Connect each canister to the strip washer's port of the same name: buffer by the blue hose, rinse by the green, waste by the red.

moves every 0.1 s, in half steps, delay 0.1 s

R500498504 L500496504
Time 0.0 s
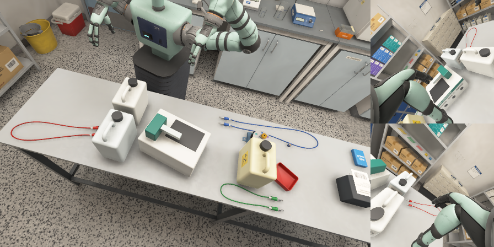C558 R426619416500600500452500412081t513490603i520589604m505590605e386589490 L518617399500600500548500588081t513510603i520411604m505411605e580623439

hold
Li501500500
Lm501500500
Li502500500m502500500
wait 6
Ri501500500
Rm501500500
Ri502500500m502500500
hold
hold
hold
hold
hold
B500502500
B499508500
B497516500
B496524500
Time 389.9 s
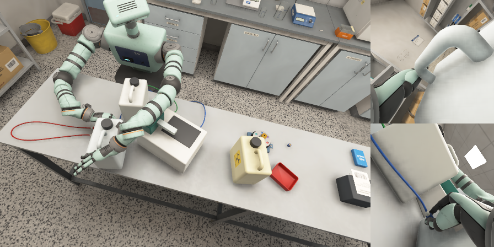C558 R432701362552582476585447505000t511534603i513554605m505537555e351696429 L431681308474593475575536556024t544412562i523379581m504371586e495655396

R499494524t507531481m500501498 L497494526
R499494524 L495492526t505502500
R499494524 L495492526t504502501
R499494524 L495492526
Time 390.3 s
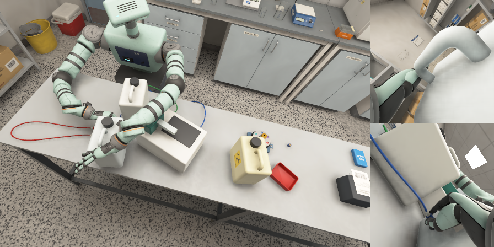C558 R432701365552582476585447505000t511534603i513554605m505538553e349697430 L431681311474593476575535556024t545412562i523379581m504371586e499654396

R497496522 L495494524496500500500t504502500
R496496518 L494494519t504502500
hold
R493496509 L491488507
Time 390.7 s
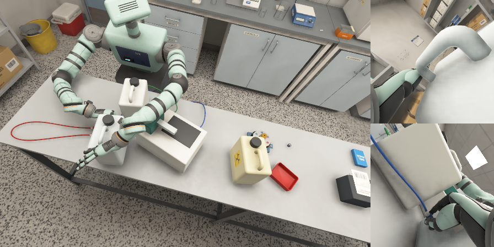C558 R432701367552582476585448505000t512534604i513554605m505538552e348697431 L432681313474594476575535556025t545413563i523379581m504371586e502653397

R493496505 L490484501
L492486501t503501499
R496498504 L498492502t499499499
Lt498498500
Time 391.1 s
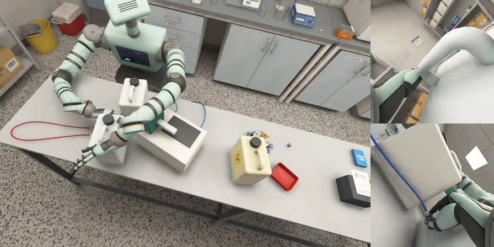C558 R432701367552582476585447506000t512534604i513554605m505538552e348698431 L431679312474593475575536555026t550414563i523379581m504371586e500653397

hold
Lt498499500
hold
L495492506
L494492503
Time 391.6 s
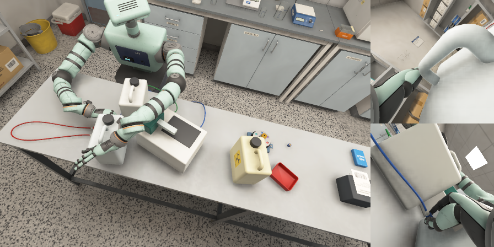C558 R432701367552582476585447506000t513534604i513554605m505538552e348698431 L431679312474593474575536555025t547413562i523379581m504371586e500653397

hold
L495494506
hold
hold
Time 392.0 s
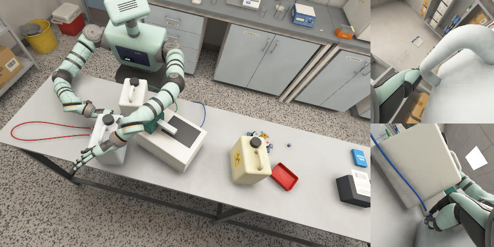C558 R432701367552582476585447506000t513534604i513554605m505538552e348698431 L430679312474593474575536555025t547413562i523379581m504371586e499654397

Re498490496
Re487466494
Re480444496
R500494504e482438496
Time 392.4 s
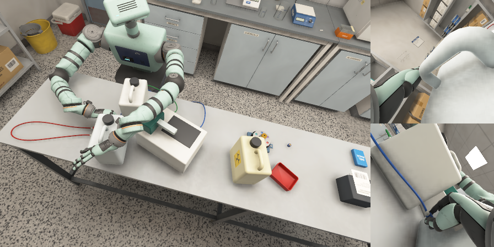C558 R431701367553582476585447506000t512534603i513554605m505538552e347694430 L430678312474593474575536555025t547413562i523379581m504371586e499654397

Re486438496
Re493442495
Re496444496
Re500462496
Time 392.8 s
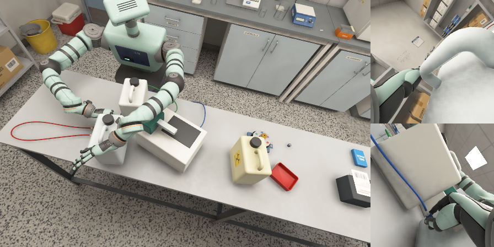C558 R432701367553582476585447506000t512534603i513554605m505538552e342680430 L430678312474593474575536555025t547413562i523379581m504371586e499653397

R498496502
hold
Rt507530482i507467482
hold
Rt505524488i505474488 L500496504
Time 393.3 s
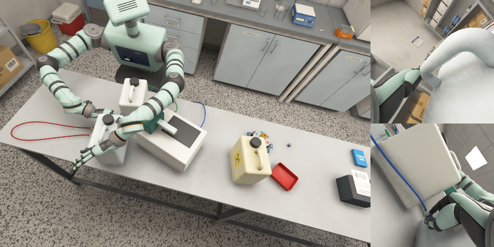C558 R432701367552582476585447506000t513534603i513554605m505538552e342675430 L430678312474593474575536555025t547413562i523379581m504371586e499653397

Rt501509497i501491497 L500484502
R498496504t499500500i500501500 L498470502
R494490503t499499500i500501500 L495452507
R485480504t500499500i500501500 L494434519
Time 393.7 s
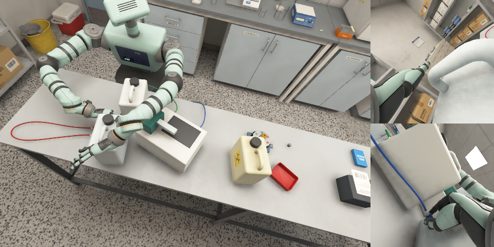C558 R431700367552582476585447506002t512532604i512557605m505538552e342675430 L430674311474593474575536555025t547413562i523379581m504371586e497653397

R475468511t500498500i500501500e487504509 L492424537
R466460518t500492500i500505500m500500502e478512516 L488420551502496500500
R455452525502502502500t500489500i500504500m500499505e472506519 L486428555510490501500
R450446529504504504500i500502500e467498524 L486442555516484500500
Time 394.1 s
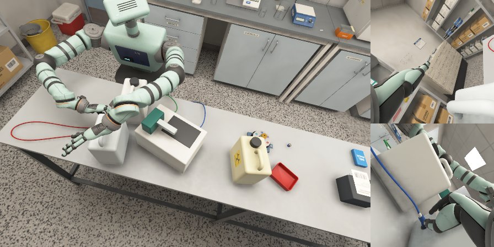C558 R425693369552582476585447505008t512528604i512559605m505538553e338674433 L428658319475593475574535558025t547413562i523379581m504371586e498643400

R452436533507508509500i500498500m500500505e469480525 L484452553520480500500
R457426537510514515500t500497500i500498500m500500505e471454527 L486458553524476501500
R463420540514518522500m500500502 L488462551524476501500
R467422539514520522500m500500502 L489464547522478501500
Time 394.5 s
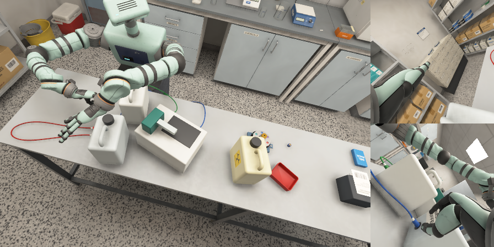C558 R414679377542588477589456495014t512521604i513559605m505537560e330669439 L424648330477597487563525574025t547413562i523379581m504371586e498632405

R476442530510516515500m500500502 L492474535516484502500
R486464518507508511500 L496484522510490501500
R495482507506504505500
L500498502
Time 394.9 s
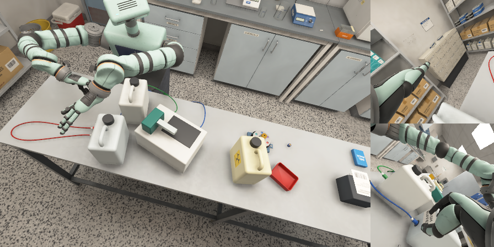C558 R409668382530593479593466483015t512520604i513559605m505537562e327655445 L422643337478597494554517582025t547413562i523379581m504371586e495626409

R502498500500500500500 L502498504500500500500
hold
R502496504
hold
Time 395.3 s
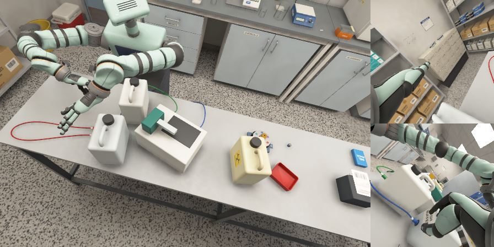C558 R409668382530593480592466482015t512520604i513559605m505537562e327654445 L422643337478597495554517583025t547413562i523379581m504371586e495626409

L502498500
R502498502 L504500500
hold
hold
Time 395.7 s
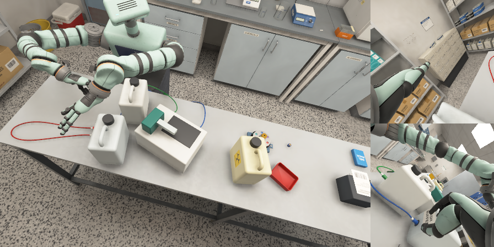C558 R409668382530593480592466482015t512520604i513559605m505537562e327654445 L423644337478597495554517583025t547413562i523379581m504371586e495626409

hold
R502496502
L502498502t511509506i499505506m500503503
Lt519532520i498514514m501513511
Lt509557534i498522518m501525515
Lt478574537i498522515m502526513
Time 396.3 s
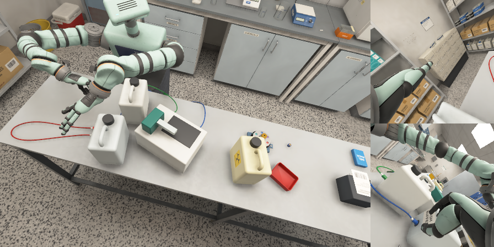C558 R409668382530593480592466482015t512520604i513559605m505537562e327654445 L423644337478597495554517583029t557422568i522384587m504376590e495626409

Lt451571524m501524509
Li499510505m500516505
Lt476523499i500507503m500510502
Lt492510497
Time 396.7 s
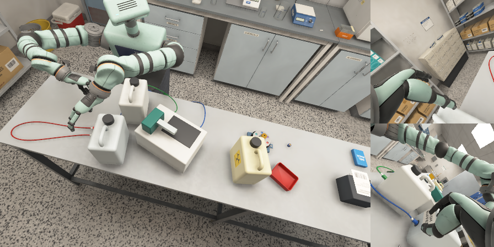C558 R409668382530593480592466482015t512520604i513559605m505537562e327654445 L423644337478597495554517583081t524501606i520406602m505406605e495626409

Lt495504499
Rt500495501i501506501m500500506 Lt495503499
Rt500485502i500517502m499504522
Rt500475501i505525500m498525538
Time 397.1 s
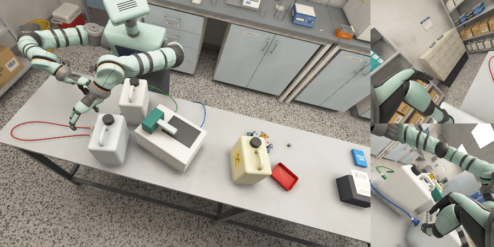C558 R409668382530593480592466482016t512520604i513560605m505537563e327654445 L423644337478597495554517583081t514510603i520411604m505411605e495626409

Rt501474498i506523497m498543536
Rm500543521
Ri504507499m503532506
Rm502517500
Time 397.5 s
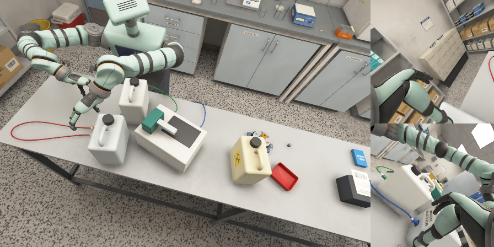C558 R409668382530593480592466482074t513493604i518586605m503573605e327654445 L423644337478597495554517583081t512511603i520411604m505411605e495626409

hold
hold
hold
R502494504 L502494504
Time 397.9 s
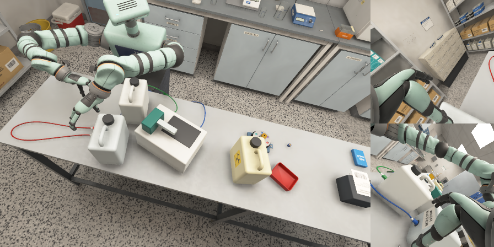C558 R409668382530593480592466482081t513490603i520589604m505590605e327654445 L423644337478597495554517583081t512511603i520411604m505411605e495626409

R501480506e507516491 L501480508e495514487
R501462506498500502500e514520485 L503460510498500500500e494516483
R503450506e519508488 L505448509e481506488
R503448506e523500489 L503448506e469500492
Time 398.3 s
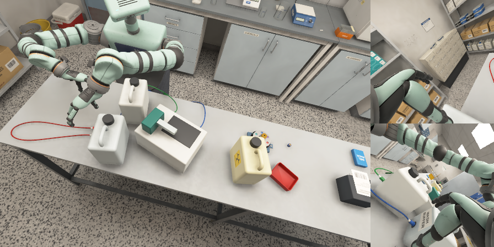C558 R409662383530593479593467483081t513490603i520589604m505590605e328656444 L423637337478597494554517582081t512511603i520411604m505411605e495627407

R500452502e525492493 L502454502e464494498
R500464498e523490497 L500466498e464492502
R500478496e520494498 L498482496e468496500
R500494496502500498500e517508496 L498498496e474510497
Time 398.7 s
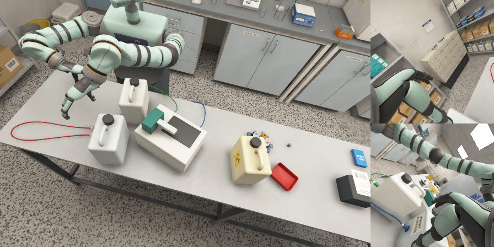C558 R409653383530593479593467483081t513490603i520589604m505590605e333653443 L423628337478597494554517582081t512511603i520411604m505411605e489625407

R500502498 L500502498500500500500
R500502500500500500500
L502494504
hold
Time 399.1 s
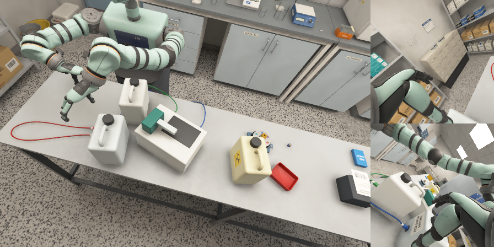C558 R409654382530593480592466482081t513490603i520589604m505590605e334655443 L423629336478597495554517583081t512511603i520411604m505411605e487627407

hold
B499496503
B497486509
B495472518
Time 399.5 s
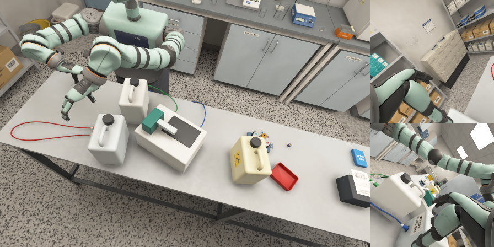C558 R409653382530593480593467483081t513490603i520589604m505590605e334654443 L424629337478597494553517583081t512511603i520411604m505411605e487626407

B493460527
B492451533
B491444537
B491441538
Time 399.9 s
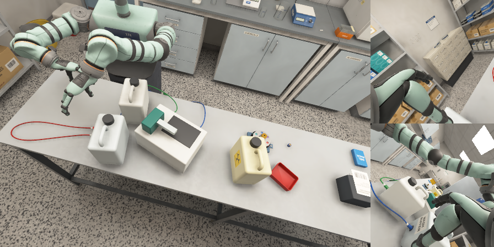C558 R402653387532593483594466491081t513490603i520589604m505590605e323654441 L420628343479597492546517587081t512511603i520411604m505411605e479626417

B491442538
B492448535
B493456530
B494466522
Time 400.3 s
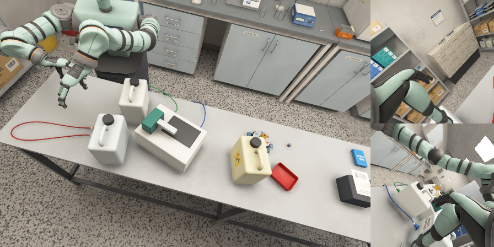C558 R392653391534593487594466502081t513490603i520589604m505590605e309654436 L415629349480597490536517592081t512511603i520411604m505411605e466627430

B496479514
hold
hold
hold
